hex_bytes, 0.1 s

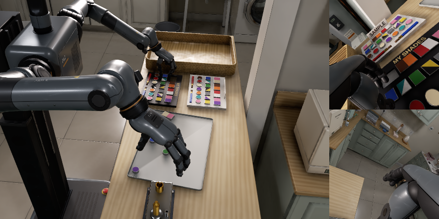R 6 582 541, 0 100 0, 91 0 -41, 96, tips 17 -13 122, 29 106 123, 6 107 125, -18 107 121. L 26 982 1528, -2 100 1, -98 -2 19, 35, tips 17 -21 124, 26 -72 124, 6 -73 125, -13 -40 66. Base. Camera 1033, 1 63 77, 100 -2 0

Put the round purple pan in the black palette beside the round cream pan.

8008008008008008000008008008008008008008008008008008008009267D17B18017FD909A0A800800800800800800800800800800800800800800800
